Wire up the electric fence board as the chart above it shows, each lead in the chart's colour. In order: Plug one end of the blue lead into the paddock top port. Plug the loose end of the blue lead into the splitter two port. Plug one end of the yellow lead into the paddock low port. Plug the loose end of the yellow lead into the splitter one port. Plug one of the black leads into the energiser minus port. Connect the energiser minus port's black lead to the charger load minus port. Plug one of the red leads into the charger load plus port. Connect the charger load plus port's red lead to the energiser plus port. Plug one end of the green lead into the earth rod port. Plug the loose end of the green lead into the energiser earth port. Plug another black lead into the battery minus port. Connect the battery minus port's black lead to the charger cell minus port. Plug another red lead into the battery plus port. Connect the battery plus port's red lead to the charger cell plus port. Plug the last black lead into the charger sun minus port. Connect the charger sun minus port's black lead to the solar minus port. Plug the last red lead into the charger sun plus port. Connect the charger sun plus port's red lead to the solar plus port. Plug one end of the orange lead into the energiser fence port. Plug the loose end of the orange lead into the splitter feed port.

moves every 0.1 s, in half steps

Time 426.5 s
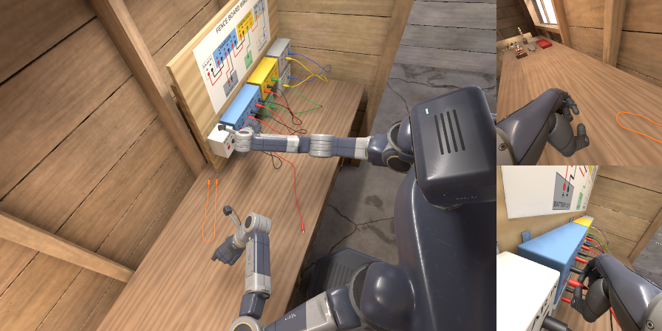C554 R466712451475588539544474586001t518534606i519556608m506545563r490543556l478542551e543694406 L442730324468590530569500573010t518471606i517435608m507457574r490460566l479461559e476677252

Rt501507497i501493496
Rt501509496i502492495
Rt502512494i503488493m500500501l500500501
R495498502t503521488i504481487m500500502r500500501l501499501
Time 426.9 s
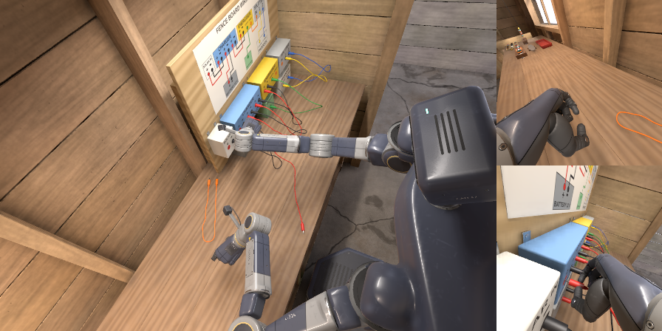C554 R466712451475588539544474586001t518535606i518556608m506545563r490543556l478542551e543694406 L441730324468590530569500573010t518471606i517435608m507457574r490460566l479461559e476677252

R488498502t505529479i507474478m500500501
R483498500i507474477
R481498499t505529478i507473476m500500499r500500499
R478496500t505528479l500501499
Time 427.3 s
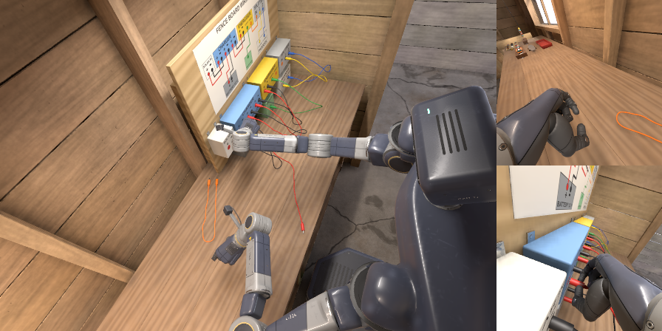C554 R464712451475589539545474586000t517537606i518558608m506545563r490543557l478541552e541692405 L442730324468590530569500572010t518471606i517435608m507457574r490460566l479461559e476677252

R476496501
R478496500
hold
hold
R486496498
